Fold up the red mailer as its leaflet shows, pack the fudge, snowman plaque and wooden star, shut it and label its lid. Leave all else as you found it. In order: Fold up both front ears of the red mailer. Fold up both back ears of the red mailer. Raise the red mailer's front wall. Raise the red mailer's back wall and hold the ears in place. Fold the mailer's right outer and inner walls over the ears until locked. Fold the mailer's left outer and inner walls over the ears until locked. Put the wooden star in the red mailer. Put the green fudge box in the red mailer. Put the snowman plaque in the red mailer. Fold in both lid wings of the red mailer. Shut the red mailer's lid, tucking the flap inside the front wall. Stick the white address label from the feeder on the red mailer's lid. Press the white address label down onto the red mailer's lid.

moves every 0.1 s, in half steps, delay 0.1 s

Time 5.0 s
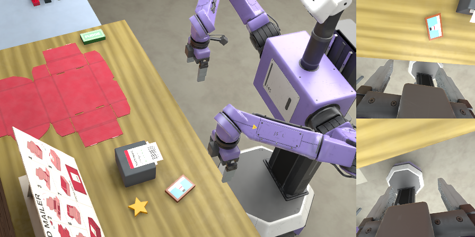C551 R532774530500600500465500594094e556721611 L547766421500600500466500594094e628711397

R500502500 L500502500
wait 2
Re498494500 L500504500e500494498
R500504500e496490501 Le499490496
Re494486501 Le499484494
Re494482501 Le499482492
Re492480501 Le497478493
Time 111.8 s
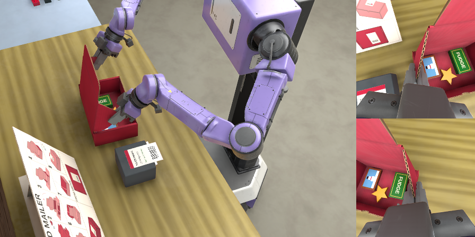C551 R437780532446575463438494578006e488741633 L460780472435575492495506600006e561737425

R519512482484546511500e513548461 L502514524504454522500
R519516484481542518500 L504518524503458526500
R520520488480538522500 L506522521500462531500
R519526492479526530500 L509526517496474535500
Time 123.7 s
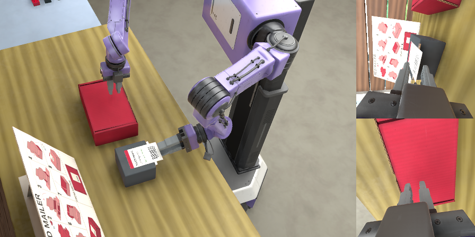C551 R453785512491600496407491465019e471696589 L500794452409525468524597509028e530705438

R357456531498500509500
R365460528
R400472521499500506500e500508508
R441486513
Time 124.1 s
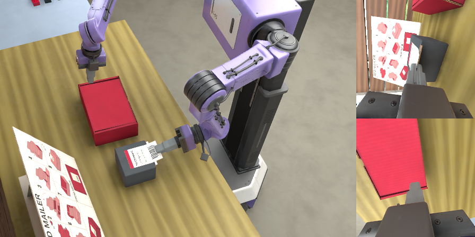C551 R432778517488599495407487465000e471696591 L499794452409526468524597509000e529704440

hold
hold
hold
hold
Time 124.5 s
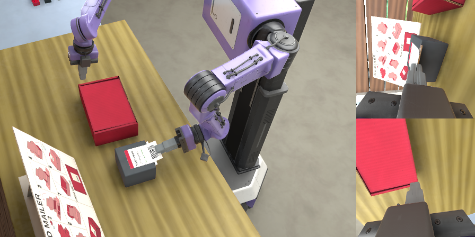C551 R429777518487599495407486465000e471697592 L499794452409526468524597509000e529704440

hold
hold
R499504496
hold
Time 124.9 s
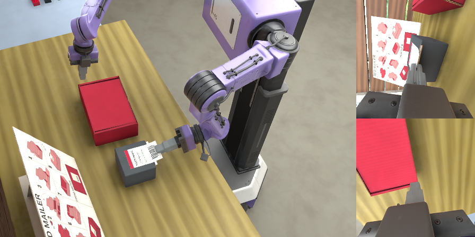C551 R429777518487599495407486465000e471697592 L499794452409526468524597509000e529704440

hold
hold
hold
L502480500e489470516
L503452504e480446536
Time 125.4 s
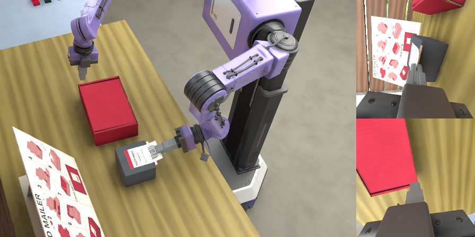C551 R429777517487599495407486465000e471697592 L499794452409526468524597509000e529704440

L501420516e478412547
L494408534498498500500e487404541
L471426562e488430543
L445458588
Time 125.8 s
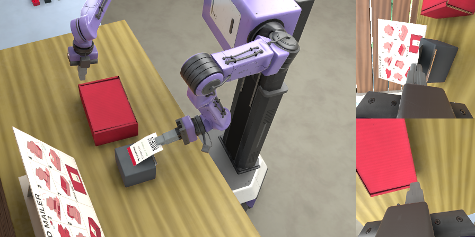C551 R429777517487599495407486465000e471697591 L498781456409526467525597509000e526690447

L424486606
L414500614
L412504618
L412504618500498500500
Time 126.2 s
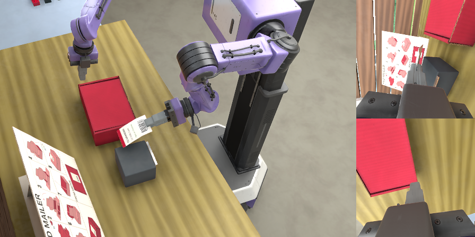C551 R429777517487599495407486465000e471697591 L486779473409526467524597509000e522691455

L413502620
L413502620
L413502620e476526568
L412504618e480536557
